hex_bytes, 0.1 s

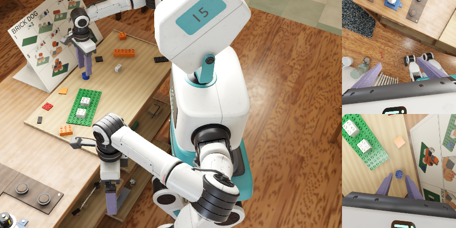R -278 1277 1404, 0 100 0, -64 0 77, 46. L -94 1069 685, 0 100 0, -8 0 100, 128. Base. Camera 1338, 5 74 67, 100 -7 0

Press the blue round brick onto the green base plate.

7F780D85B800800800A34800800800800800800000800800800
